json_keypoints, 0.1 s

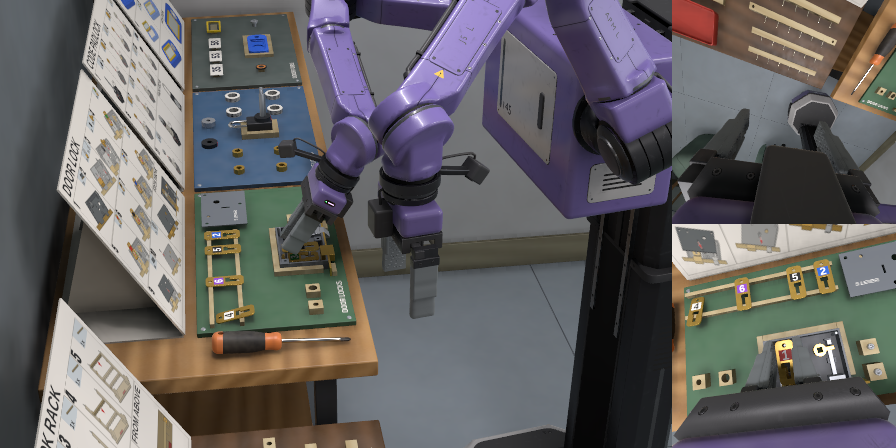R 486 -76 42, 54 -9 -84, -16 -99 0, 25. L 447 381 243, 0 0 -100, 0 -100 0, 94. Base. Camera 818 1435 993, -22 -83 -51, -96 27 -1
{"right": {"points": [421.3, -65.0, 142.2, 489.5, -53.6, 41.6, 482.3, -97.8, 41.7]}, "left": {"points": [446.6, 380.8, 363.0, 446.5, 323.8, 243.0, 446.6, 437.8, 243.0]}, "base": [0.0, 0.0, 0.000]}

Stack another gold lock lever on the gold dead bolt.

{"right": {"points": [421.4, -65.0, 135.1, 487.6, -65.8, 34.5, 484.4, -85.6, 34.5]}, "left": {"points": [446.5, 380.6, 363.1, 446.4, 323.7, 243.0, 446.4, 437.7, 243.1]}}
